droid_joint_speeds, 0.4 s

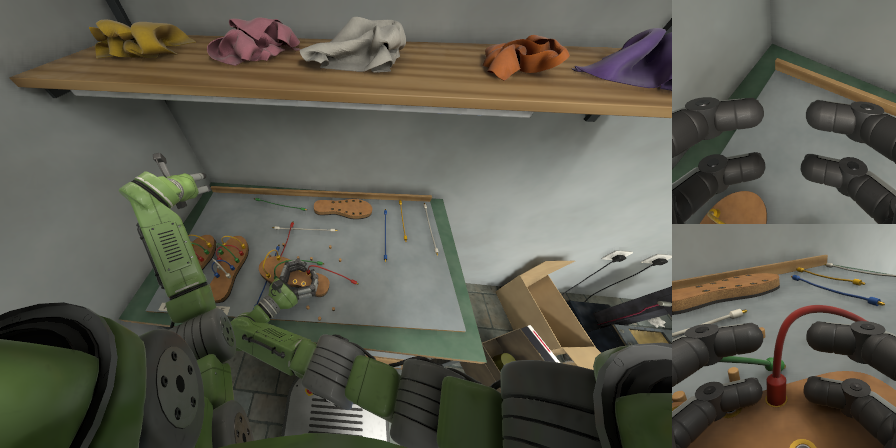R joints -71 25 24 18 50 135 -24, 438 109 68, 79 -61 -4, -61 -79 -1, 23, tips 19 -18 131, 18 20 131, -18 19 131, -18 -21 131. L joints 32 -19 83 60 162 81 -119, 595 488 261, 74 35 -58, 43 -90 0, 22, tips 18 19 130, 18 -19 130, -18 -19 131, -18 18 130. Torso joints 706. Base. Camera 107 6 726, 62 4 -78, 6 -100 0

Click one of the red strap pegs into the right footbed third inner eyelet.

[-0.07, 0.07, -0.03, -0.05, -0.04, 0.11, -0.05, 0.83, 0.000, 0.000, 0.000, 0.000, 0.000, 0.000, 0.000, 0.000, 0.000, 0.000, 0.004, -0.001, -0.01, -0.01, 0.01, 0.01, -0.01, 0.00, 0.00, 0.82, 0.000, 0.000, 0.000, 0.000, 0.000, 0.000, 0.000, 0.000, 0.000, 0.000, 0.000, 0.000, 0.001, 0.000, 0.000, 0.000]
